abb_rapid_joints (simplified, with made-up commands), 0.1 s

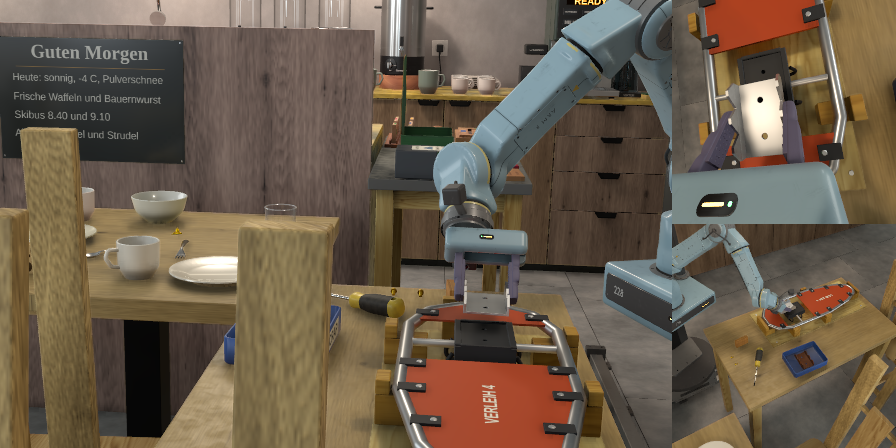R joints -40 47 -32 101 83 63 37, 614 295 100, 28 69 -67, 93 -37 1, 55. Torso joints 486. Base. Camera 1077 1417 445, -25 -95 -21, -97 25 2
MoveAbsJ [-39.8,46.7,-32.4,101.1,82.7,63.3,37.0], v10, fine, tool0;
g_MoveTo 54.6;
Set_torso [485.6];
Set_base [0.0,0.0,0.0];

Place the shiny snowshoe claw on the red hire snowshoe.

MoveAbsJ [-41.4,48.9,-32.2,96.1,83.2,61.4,41.9], v200, fine, tool0;
g_MoveTo 45.2;
Set_base [-0.1,-0.1,0.0];
